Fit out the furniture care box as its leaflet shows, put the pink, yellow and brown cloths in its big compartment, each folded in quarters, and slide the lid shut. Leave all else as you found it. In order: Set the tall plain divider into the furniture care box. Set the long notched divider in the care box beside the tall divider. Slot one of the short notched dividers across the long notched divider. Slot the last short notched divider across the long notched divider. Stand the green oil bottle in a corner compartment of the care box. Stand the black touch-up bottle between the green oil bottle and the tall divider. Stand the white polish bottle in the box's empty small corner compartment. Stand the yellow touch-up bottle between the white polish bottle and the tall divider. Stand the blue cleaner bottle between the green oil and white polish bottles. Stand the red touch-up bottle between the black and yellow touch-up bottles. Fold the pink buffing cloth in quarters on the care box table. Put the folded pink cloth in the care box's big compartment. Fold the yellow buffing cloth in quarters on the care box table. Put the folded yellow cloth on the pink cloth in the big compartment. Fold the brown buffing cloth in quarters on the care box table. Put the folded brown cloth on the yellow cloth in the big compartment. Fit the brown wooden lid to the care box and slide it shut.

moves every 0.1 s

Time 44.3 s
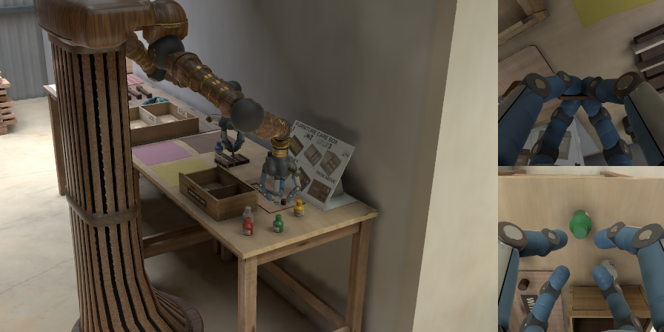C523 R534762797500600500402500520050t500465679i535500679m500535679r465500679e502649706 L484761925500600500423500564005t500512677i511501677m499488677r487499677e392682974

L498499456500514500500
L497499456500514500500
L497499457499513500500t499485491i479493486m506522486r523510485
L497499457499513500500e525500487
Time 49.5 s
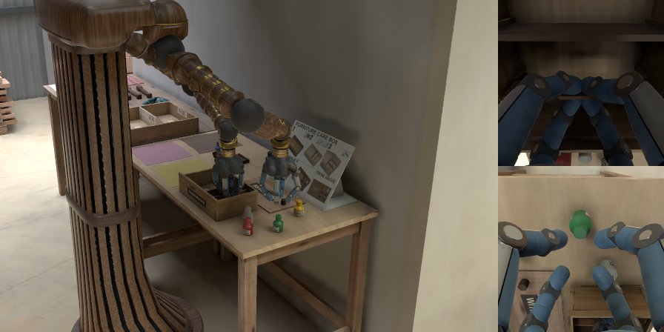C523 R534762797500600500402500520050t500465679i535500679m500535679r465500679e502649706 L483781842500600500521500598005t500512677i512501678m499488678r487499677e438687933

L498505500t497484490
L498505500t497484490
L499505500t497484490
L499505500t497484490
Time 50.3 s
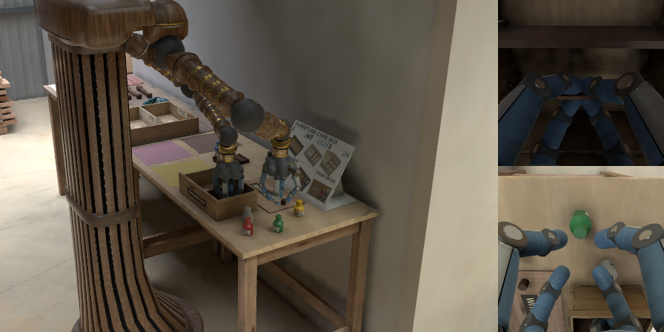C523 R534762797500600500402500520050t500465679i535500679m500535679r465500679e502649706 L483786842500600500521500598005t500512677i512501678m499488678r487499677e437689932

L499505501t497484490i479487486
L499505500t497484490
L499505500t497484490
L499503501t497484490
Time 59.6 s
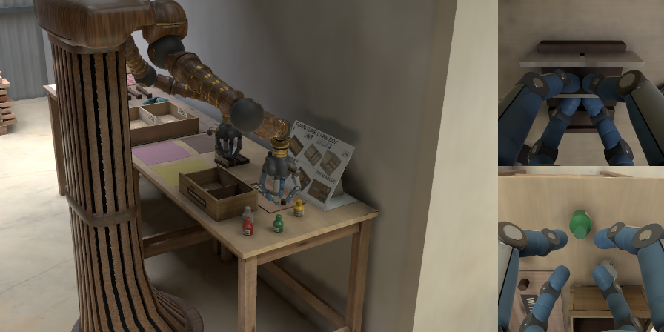C523 R534762797500600500402500520050t500465679i535500679m500535679r465500679e502649706 L478788970500600501402500521010t500515679i515501679m499485678r485499679e377688973

Lt500483491i480499487m501521487r521501487
Lm502520488
Lt500487492i484498490r519504488
Lm504519489
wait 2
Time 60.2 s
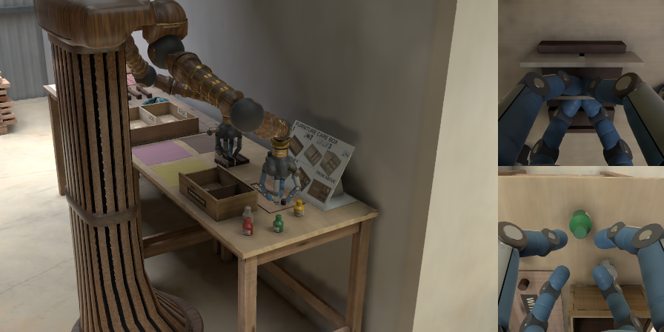C523 R534762797500600500402500520050t500465679i535500679m500535679r465500679e502649706 L477788970500600501402500521005t500512678i511501676m498487677r487498678e377688973

L499495500i485497491r519504488
L499490500
L498488500e501494505
L498487500e501493506
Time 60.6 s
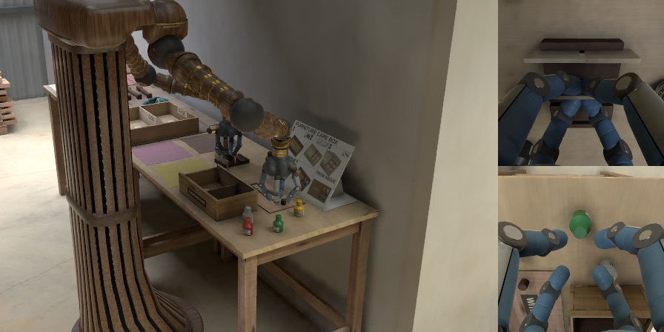C523 R534762797500600500402500520050t500465679i535500679m500535679r465500679e502649706 L477785970500600501402500521005t500512678i511502676m498487677r487498678e377687974

L499483500i485496491m505519489r519505488
L499479501
L499477500
L499477498499500500500t499487492i485495491r519506488
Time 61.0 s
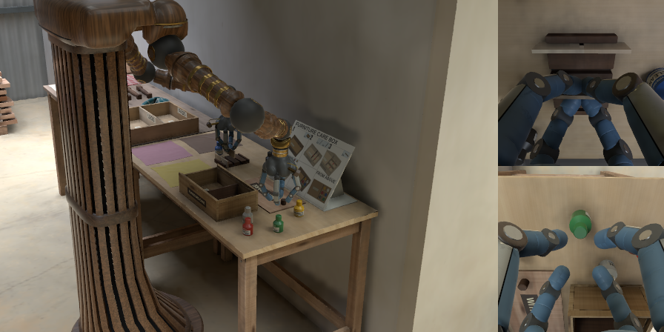C523 R534762797500600500402500520050t500465679i535500679m500535679r465500679e502649706 L477777970500600501402500521004t500512678i511502677m499488678r487498678e375684977

L500480486
L501484472
L502487464i485494490r519507487e509500498
L502487465
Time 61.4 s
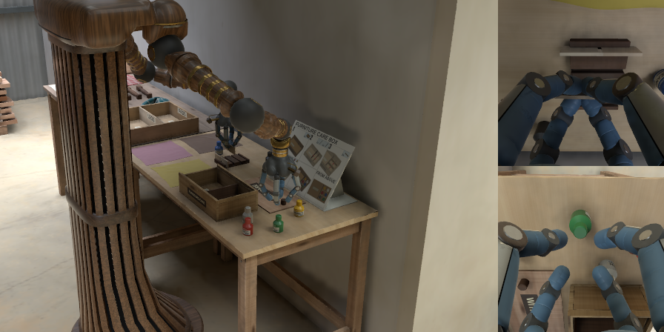C523 R534761797500600500402500520050t500465679i535500679m500535679r465500679e502649706 L478770960500600500402500521004t500512678i511502677m499488678r487498678e376683977

L502486465
L502486465t499487491i486493491m506518488r519508487
L501486465499501500500t499487491
L501487465t499486491
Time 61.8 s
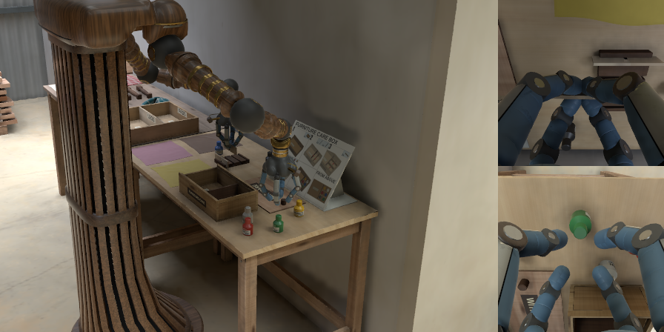C523 R534762797500600500402500520050t500465679i535500679m500535679r465500679e502649706 L480764945500600500402500521004t500512677i511502677m499488677r487499677e380685975

L502492461t499486492i486492491e516505493
L502497458e518507490
L502499457e518509488
L502499457t499486492r519509488e519509486
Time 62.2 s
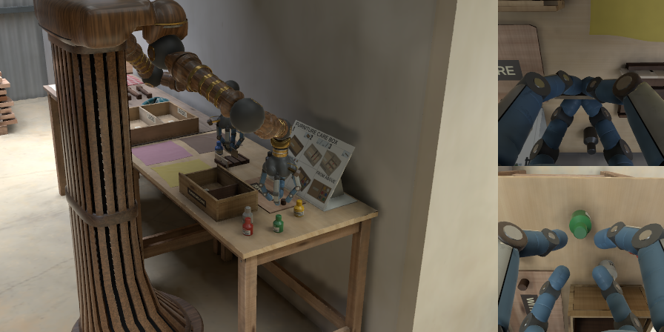C523 R534762797500600500402500520050t500465679i535500679m500535679r465500679e502649706 L482761927500600500402500521004t500512678i511502677m499488677r487499677e387688971

L501500456t499486492e519509485
L501500457t499486492m507518489e520509484
L501499456t499486491i486491491r520510487e521510483
L502499456t499486491e521509482
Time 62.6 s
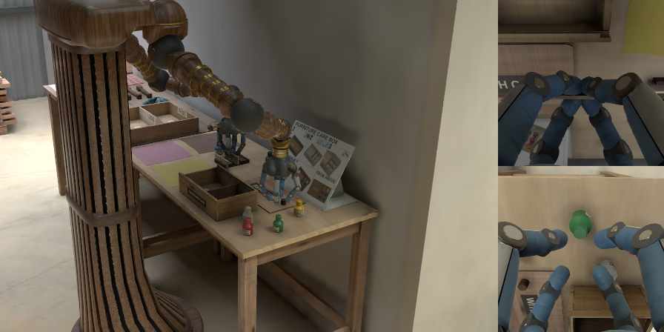C523 R534762797500600500402500520050t500465679i535500679m500535679r465500679e502649706 L484761908500600500402500521004t500512678i511501677m499488677r487499677e396692964

L502499457t498486491e522509480
L501500457t498486492e522508479
L501500457t498486492r520511487e522508479
L502499457t498486492i486490492e522507477
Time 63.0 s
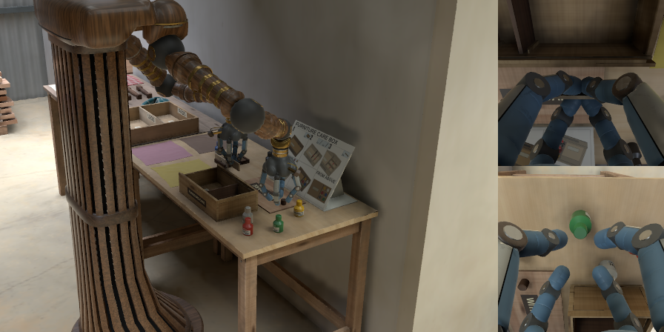C523 R534762797500600500402500520050t500465679i535500679m500535679r465500679e502649706 L485761889500600500402500521004t500512678i511501677m499488677r487499677e405696956

L502499457t498486491e522507476
L502499457t498486491m508518489e522506475
L501499456t498486491r520512487e522505474
L501499456t498486491e522504473
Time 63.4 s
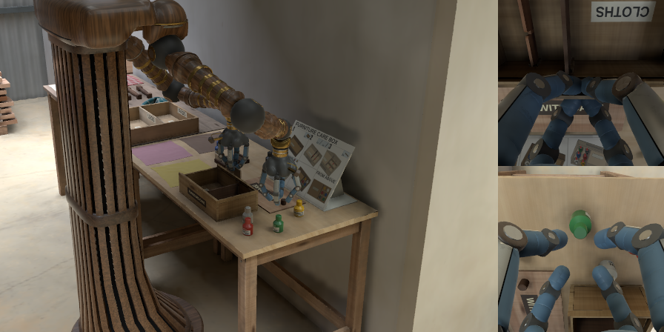C523 R534762797500600500402500520050t500465679i535500679m500535679r465500679e502649706 L487761869500600500402500521004t500511678i511501677m499488678r487499677e415698945

L501499457t498486491i486490491e522503473
L501500459t498486491m508518488e521502473
L501502468t498486491i486489491
L500505478t498486491m509518488
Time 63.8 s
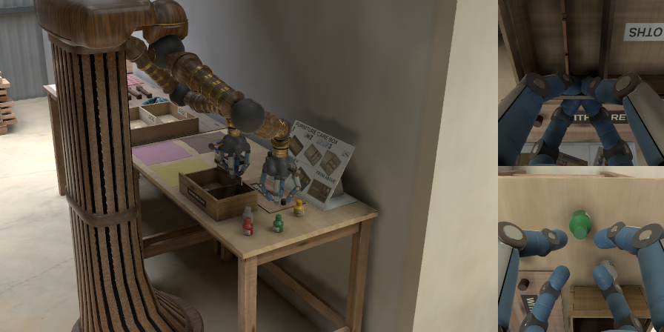C523 R534762797500600500402500520050t500465679i535500679m500535679r465500679e502649707 L489762852499600500402499521004t500512678i511501677m499488677r487499677e424699934

L500507483t498486491
L499507485499500499500t498486491
L499504491t498486491
Lt498486491
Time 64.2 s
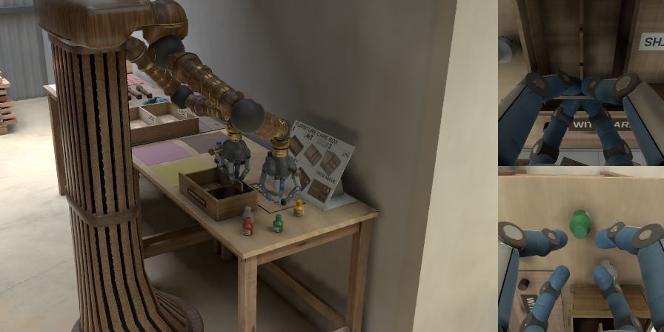C523 R534762797500600500402500520050t500465679i535500679m500535679r465500679e502649707 L489765846500600499402500521004t500512678i511501677m499488677r487499677e426701929

Lt498486491
Lt498486491
Lt498486491
Lt498486491m510518488
L499500500t498486491
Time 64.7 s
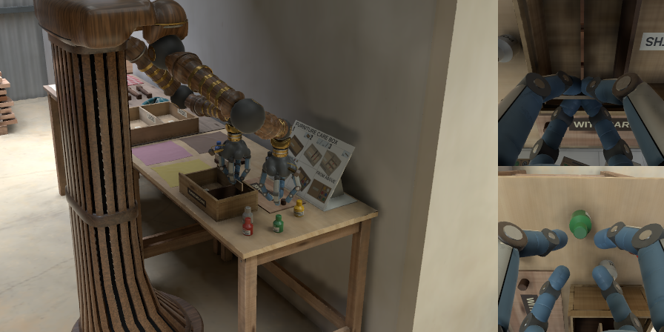C523 R534762797500600500402500520050t500465679i535500679m500535679r465500679e502649707 L489765846500600499402500521004t500512678i511501677m499488677r487499677e426701929

L498503500t498486491
L498505501501500500500t497486491
L498505501501499500500t497486491
L498505501t497486491
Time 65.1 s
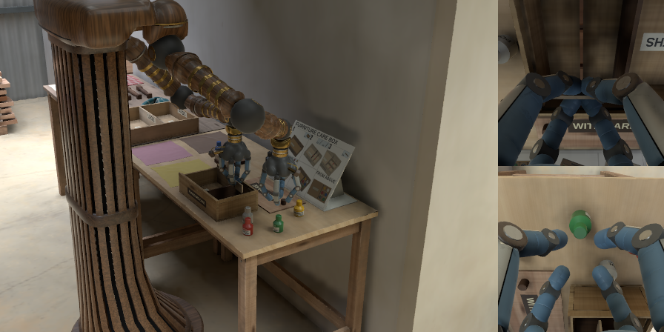C523 R534762797500600500402500520050t500465679i535500679m500535679r465500679e502649707 L489767846500600500402500521004t500512678i511501677m499488677r487499677e425701929

L498505500t497486491
L498505500t497486491
L498505500t497486491
L498505501t497486491m511518489
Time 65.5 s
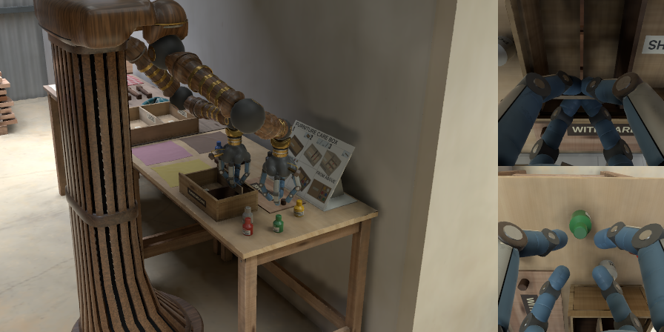C523 R534762797500600500402500520050t500465679i535500679m500535679r465500679e502649707 L489769846500600500402500521004t500512678i511501677m499488677r487499677e425702928

L499504501t497486491
L499504501t497486491
L499505500t497486491m511518488
L499505500t497486491
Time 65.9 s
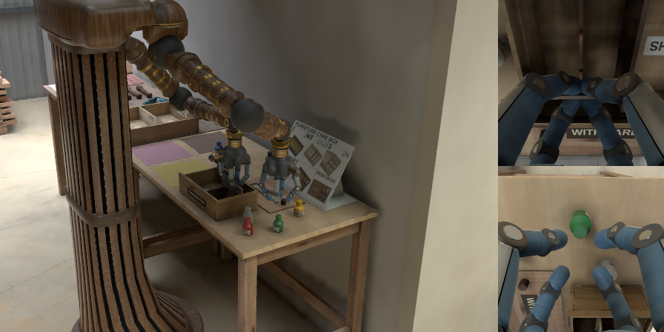C523 R534762797500600500402500520050t500465679i535500679m500535679r465500679e502649707 L489772846500600500402500520004t500512678i511501677m499488677r487499677e424703928

L499505500t497485491e503498499
L499506499t497485490m511517489
L499507499t497485491i487488492
L499507499t497485491m512516490
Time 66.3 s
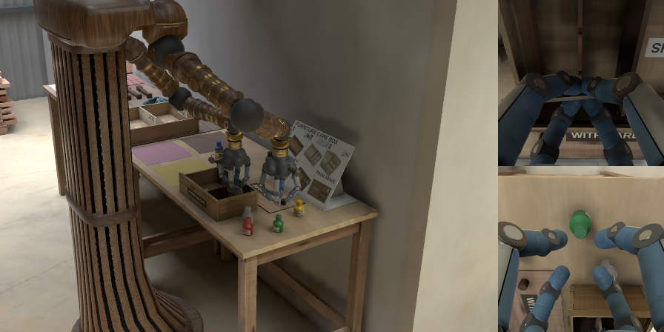C523 R534762797500600500402500520050t500465679i535500679m500535679r465500679e502649707 L489774846500600500402500520004t500512678i511502676m498488677r487499678e424703928

L499506500t497485490r520512486
L499506499t497485490
L499506499t497485490
L499499500500500500500t497485490
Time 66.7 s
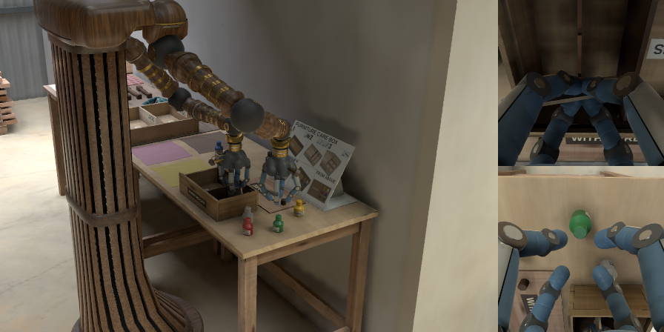C523 R534761797500600500402500520050t500465679i535500679m500535679r465500679e502649707 L489776846501600500402501520004t500512678i511502676m499489677r487499677e423703928

Lt497485490
Lt497485490
L498500499t496485490
Lt496485490
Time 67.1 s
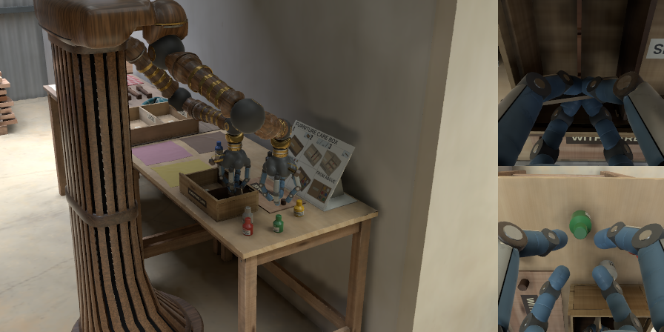C523 R534762797500600500402500520050t500465679i535500679m500535679r465500679e502649707 L489775846501600499402501520004t500512678i511502677m499488677r487499677e423703928

L498500500t496485490
Lt496485491
Lt496485491
L499499500502500501500t496485491
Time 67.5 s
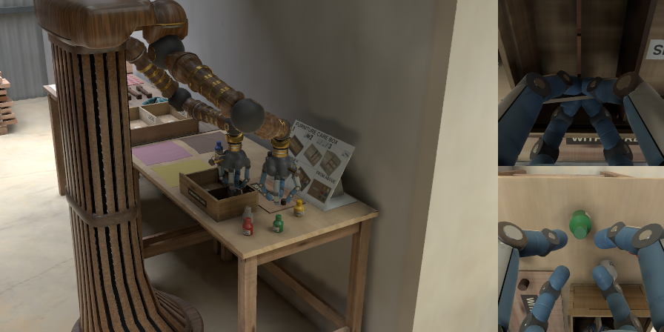C523 R534762797500600500402500520050t500465679i535500679m500535679r465500679e502649706 L489776846500600500402500520004t500512678i511502677m499488677r487499677e423703928

L499499499504500502500t496485491i487488491
L499500498505500503500t496485491
L500500499505500503500t496485491
L500499499505501503500t496485491
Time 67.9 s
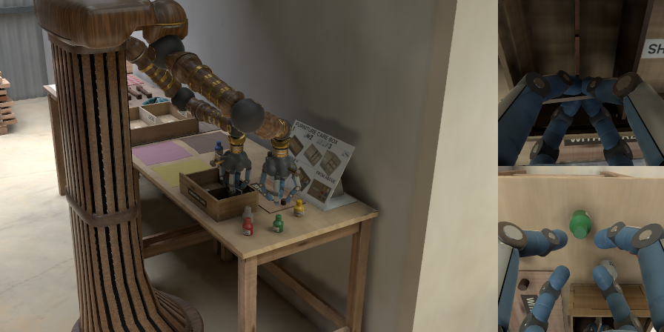C523 R534762797500600500402500520050t500465679i535500679m500535679r465500679e502649707 L489776846496600506402495520004t500512678i511502676m499488677r487499677e428701924

L499499499505500503500t496485491
L499500498505500503500t496485491
L499500499505500503500t496485491
L499499499504500502500t496485491
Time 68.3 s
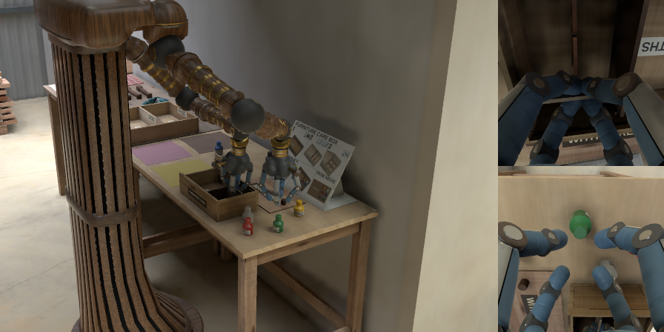C523 R534762797500600500402500520050t500465679i535500679m500535679r465500679e502649707 L489776845491599514403488520004t500512678i511502676m499488677r487499677e433699919

Lt496485491
Lt496485491
Lt496485491
Lt496485490
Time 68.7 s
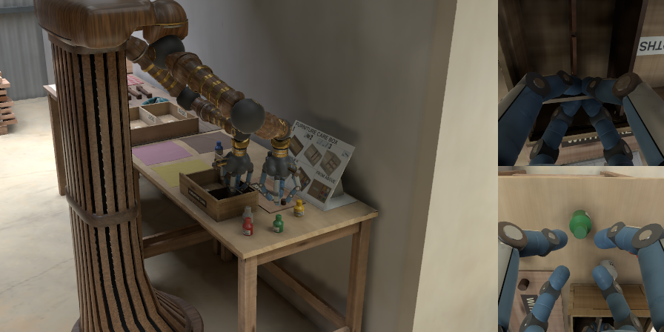C523 R534762797500600500402500520050t500465679i535500679m500535679r465500679e502649707 L489776845490598515403487520004t500512678i511502676m499488677r487499677e434699918

Lt496485490
Lt496485491
L498500501t496485491
Lt496485491
Lt496485491
